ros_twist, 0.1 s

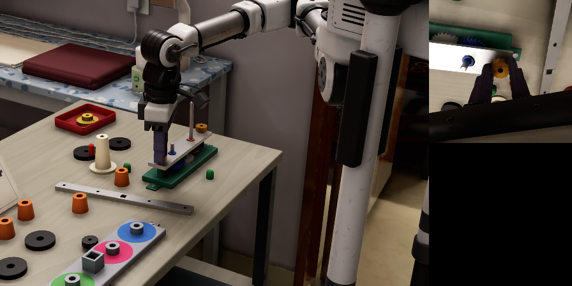R 584 137 68, 0 1 -100, -61 79 0, 23. Base. Camera -397 1015 716, 62 -66 -43, -71 -70 4

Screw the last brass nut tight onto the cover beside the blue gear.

twist: {linear: {x: 0.000, y: 0.000, z: 0.000}, angular: {x: 0.04, y: 0.02, z: -2.10}}
gripper: {position: 0.000}
cmd_vel: {linear: {x: 0.000, y: 0.000}, angular: {z: 0.00}}
